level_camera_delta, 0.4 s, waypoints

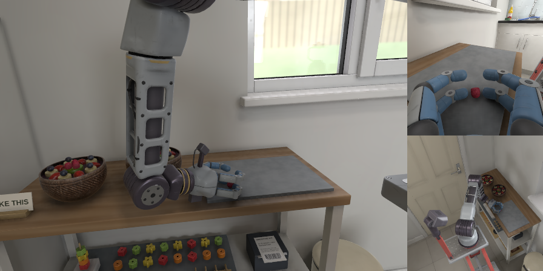R 66 295 567, 78 27 56, 58 0 -81, 25, tips 18 -20 130, 18 21 131, -18 21 131, -18 -21 130. Camera 329, -2 29 96, 100 5 0

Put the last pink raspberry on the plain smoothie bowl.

R500500500500500500491t500504500i500495500m500495500r500505500
